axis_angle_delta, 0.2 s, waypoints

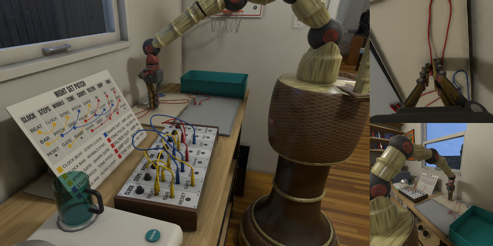R 747 -178 875, 0 0 -100, 83 -56 0, 8. Base. Camera 687 1012 1318, -7 -90 -42, -100 8 0

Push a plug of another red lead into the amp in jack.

position: 0.1 0.0 5.6; rotation: 0.55 -0.74 0.38 0.1; gripper: 0.1
base: 0.0 0.0 0.0
